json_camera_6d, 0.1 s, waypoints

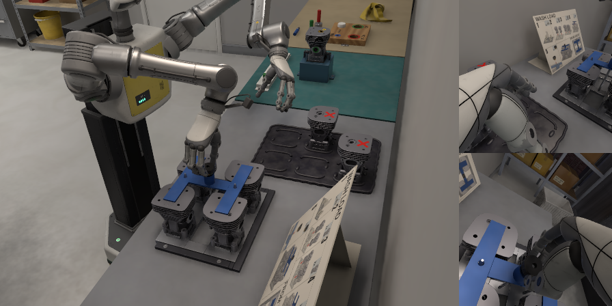R -57 35 1119, 7 80 60, -58 52 -63, 27, tips 16 32 133, 25 76 135, 6 75 135, -11 74 132. L 129 -175 1367, -41 88 23, -59 -45 68, 104, tips 9 10 133, 24 -110 136, 6 -112 136, -11 -112 132. Base. Camera 885, -6 -80 -59
{"right": {"position": [-0.057, 0.035, 1.119], "rotation": [0.812, 0.302, -0.499, -0.579, 0.523, -0.626], "gripper": 0.027, "thumb": [0.016, 0.032, 0.133], "index": [0.025, 0.076, 0.135], "middle": [0.006, 0.075, 0.135], "ring": [-0.011, 0.074, 0.132]}, "left": {"position": [0.129, -0.175, 1.367], "rotation": [-0.701, -0.141, -0.700, -0.585, -0.448, 0.676], "gripper": 0.104, "thumb": [0.009, 0.010, 0.133], "index": [0.024, -0.110, 0.136], "middle": [0.006, -0.112, 0.136], "ring": [-0.011, -0.112, 0.132]}, "base": [0.000, 0.000, 0.000]}

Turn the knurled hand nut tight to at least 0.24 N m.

{"right": {"position": [-0.057, 0.036, 1.118], "rotation": [0.047, 0.592, -0.805, -0.997, 0.079, -0.001], "gripper": 0.013, "thumb": [0.018, 0.059, 0.123], "index": [0.023, 0.063, 0.131], "middle": [0.006, 0.069, 0.133], "ring": [-0.011, 0.073, 0.132]}, "left": {"position": [0.128, -0.174, 1.366], "rotation": [-0.705, -0.141, -0.695, -0.579, -0.452, 0.679], "gripper": 0.104, "thumb": [0.008, 0.011, 0.133], "index": [0.024, -0.112, 0.135], "middle": [0.007, -0.112, 0.136], "ring": [-0.011, -0.112, 0.132]}, "base": [0.000, 0.001, 0.000]}
